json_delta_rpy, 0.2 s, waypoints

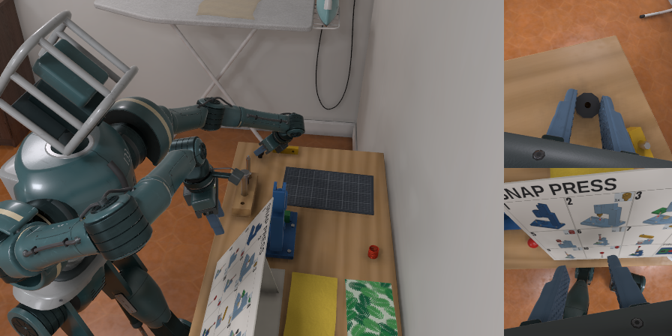R 325 91 306, 23 15 -96, 42 -91 -4, 45. L 175 740 31, -63 17 -76, 26 97 0, 26. Base. Camera 743 -738 1173, -30 73 -61, 92 38 1

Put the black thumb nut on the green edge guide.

{"left": {"position": {"x": 0.0, "y": 0.0, "z": 8.0}, "grip": 0.00}, "base": {"forward": 0.1, "left": -0.1, "turn_left": 0.0}}
